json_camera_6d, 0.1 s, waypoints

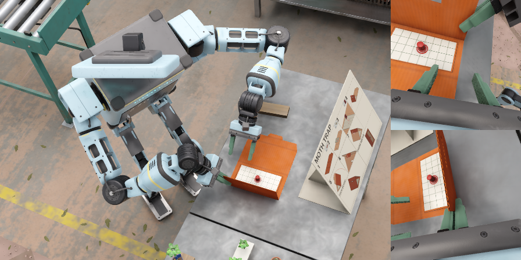R 120 191 2001, 71 46 53, -36 89 -30, 1. L 172 92 2060, -17 95 27, -91 -25 33, 68. Base. Camera 1787, -13 -57 -81
{"right": {"position": [0.120, 0.191, 2.001], "rotation": [0.605, -0.025, -0.796, -0.356, 0.886, -0.297], "gripper": 0.001}, "left": {"position": [0.172, 0.092, 2.060], "rotation": [-0.378, 0.195, -0.905, -0.910, -0.255, 0.326], "gripper": 0.068}, "base": [0.000, 0.000, 0.000]}

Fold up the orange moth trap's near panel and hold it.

{"right": {"position": [0.123, 0.184, 2.003], "rotation": [0.654, -0.125, -0.746, -0.385, 0.794, -0.470], "gripper": 0.000}, "left": {"position": [0.204, 0.069, 2.075], "rotation": [-0.371, 0.201, -0.907, -0.916, -0.243, 0.320], "gripper": 0.068}, "base": [0.000, 0.000, 0.001]}
